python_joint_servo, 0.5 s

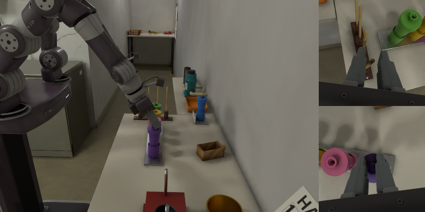R joints 2 33 1 109 48 13 115, 562 -167 147, 47 15 -87, 32 -95 1, 17. L joints 5 -4 44 112 -56 -20 -145, 477 161 164, 63 -23 -74, -35 -94 -1, 22. Torso joints 722. Base. Camera 581 -889 519, -1 92 -39, 100 2 2
right.servo_j([0.028, 0.580, 0.024, 1.897, 0.832, 0.220, 2.002])
right.gripper.move(0.017)
left.servo_j([0.085, -0.074, 0.765, 1.961, -0.977, -0.348, -2.535])
left.gripper.move(0.022)
torso.move(0.722)
base.move(0.000, 0.000, 0.000)

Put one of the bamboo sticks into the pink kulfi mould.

right.servo_j([0.030, 0.582, 0.041, 1.888, 0.872, 0.215, 1.959])
right.gripper.move(0.012)
left.servo_j([0.076, -0.077, 0.802, 1.929, -0.939, -0.342, -2.570])
left.gripper.move(0.000)
